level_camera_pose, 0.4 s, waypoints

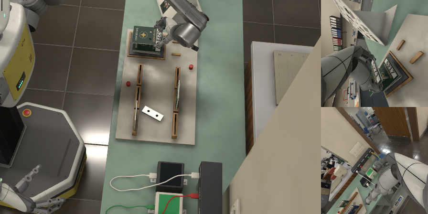R -235 1426 466, 69 37 62, 57 26 -78, 104, tips 9 -10 133, 25 112 135, 7 113 135, -11 113 131. L 108 1700 1220, -60 80 4, -6 0 -100, 83, tips 11 -3 134, 26 -101 136, 7 -102 135, -11 -47 60. Base. Camera 1799, 6 89 46, 100 -7 0
R441856367569537562557526422104t500500500i500500500m500500500r500500500 L527925555440580504494500400083t500500500i500500500m500500500r500500500 B500500500

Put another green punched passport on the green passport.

R441857366569537562557526422104 L527928556437577504494500400069t499488500i499505501m500506500r500501500
